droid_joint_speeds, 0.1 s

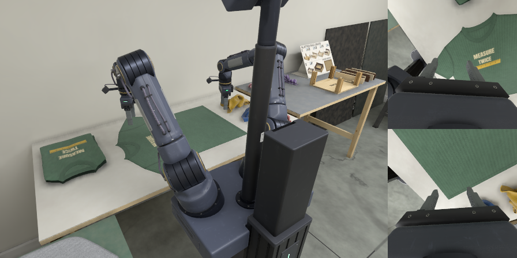R joints 11 34 5 78 -24 68 -61, 535 -323 1007, 0 0 -100, 89 -45 0, 71. L joints -16 30 -14 77 -14 75 71, 524 215 1083, 0 0 -100, 89 -46 0, 71. Torso joints 545. Base. Camera -470 478 1589, 74 -44 -50, -52 -85 -3

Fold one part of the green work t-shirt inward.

[0.23, 0.11, 0.09, -0.14, -0.06, 0.00, -0.73, 0.39, -0.06, 0.07, -0.14, 0.04, 0.06, -0.16, 0.58, 0.39, 0.000, 0.000, 0.000, 0.00]
